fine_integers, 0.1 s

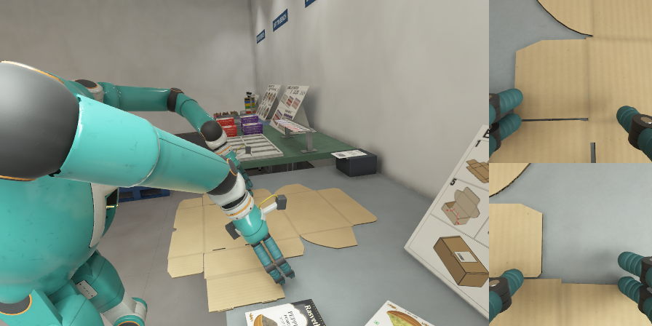R 516 -249 830, 45 9 -89, 3 -100 -8, 79, tips 0 -49 146, 12 47 147, -12 48 147. L 523 148 831, 43 -11 -90, -6 -99 10, 80, tips 0 48 146, 12 -48 147, -12 -50 147. Base. Camera 403 -735 1197, 12 95 -29, 98 -16 -9
51602,-24884,82988,-29731,-112,-7023,7938,0,-4870,14567,1152,4726,14654,-1152,4831,14678,52297,14751,83105,29569,-634,6744,7957,0,4791,14564,1151,-4759,14696,-1151,-4994,14659,0,0,0

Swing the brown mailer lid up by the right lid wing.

51883,-24906,85979,-29392,208,-6459,6307,0,-4036,14561,1152,4226,14654,-1152,3731,14678,50708,14631,85397,29720,-523,6545,6612,0,3891,14564,1151,-3659,14696,-1151,-5094,14659,9,19,0
